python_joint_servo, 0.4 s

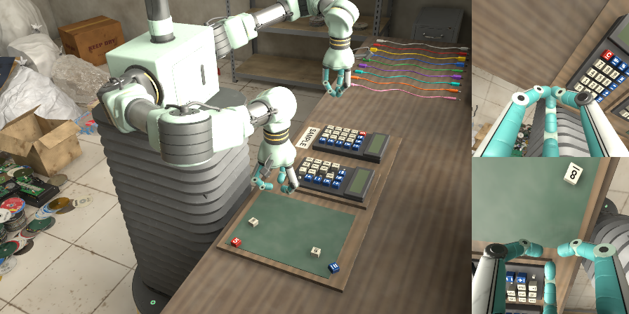R joints 104 32 -107 120 -111 90 82, 413 -116 51, 1 1 -100, -92 39 0, 26, tips 0 -21 132, 18 10 132, -18 10 133. L joints 107 61 -97 116 -117 115 -12, 425 315 122, 0 0 -100, 88 -48 0, 0, tips 0 9 147, 6 -3 147, -7 -3 147. Torso joints 316. Base. Camera 769 -892 744, -43 70 -57, 88 47 -8
right.servo_j([1.822, 0.563, -1.865, 2.103, -1.938, 1.571, 1.435])
right.gripper.move(0.026)
right.move_thumb(0.000, -0.021, 0.132)
right.move_index(0.018, 0.010, 0.132)
right.move_middle(-0.018, 0.010, 0.133)
left.servo_j([1.872, 1.063, -1.695, 2.017, -2.048, 2.007, -0.211])
left.gripper.move(0.000)
left.move_thumb(0.000, 0.009, 0.147)
left.move_index(0.006, -0.003, 0.147)
left.move_middle(-0.007, -0.003, 0.147)
torso.move(0.316)
base.move(0.000, 0.000, 0.000)

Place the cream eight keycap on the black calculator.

right.servo_j([1.899, 0.864, -2.002, 2.218, -1.963, 1.545, 1.154])
left.servo_j([1.871, 1.062, -1.696, 2.016, -2.049, 2.005, -0.212])
left.gripper.move(0.001)
left.move_thumb(0.000, 0.005, 0.145)
left.move_index(0.001, 0.000, 0.144)
left.move_middle(-0.002, 0.000, 0.145)
